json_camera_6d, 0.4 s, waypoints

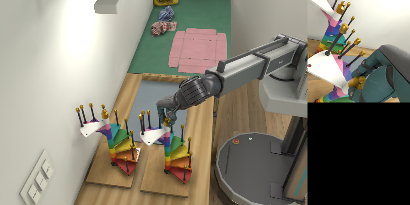R 46 70 1145, 2 75 66, -65 -49 58, 18, tips 15 29 122, 23 61 122, 6 63 124, -8 29 65, -17 31 57. Base. Camera 1966, -4 -74 -67
{"arm": {"position": [0.046, 0.070, 1.145], "rotation": [-0.763, 0.440, -0.473, -0.646, -0.494, 0.582], "gripper": 0.018, "thumb": [0.015, 0.029, 0.122], "index": [0.023, 0.061, 0.122], "middle": [0.006, 0.063, 0.124], "ring": [-0.008, 0.029, 0.065], "little": [-0.017, 0.031, 0.057]}, "base": [0.000, 0.000, 0.000]}

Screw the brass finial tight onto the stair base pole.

{"arm": {"position": [0.047, 0.069, 1.145], "rotation": [-0.852, 0.363, -0.378, -0.524, -0.556, 0.646], "gripper": 0.003, "thumb": [0.015, 0.039, 0.119], "index": [0.023, 0.059, 0.122], "middle": [0.006, 0.056, 0.120], "ring": [-0.008, 0.029, 0.064], "little": [-0.016, 0.031, 0.058]}, "base": [0.000, 0.000, 0.000]}
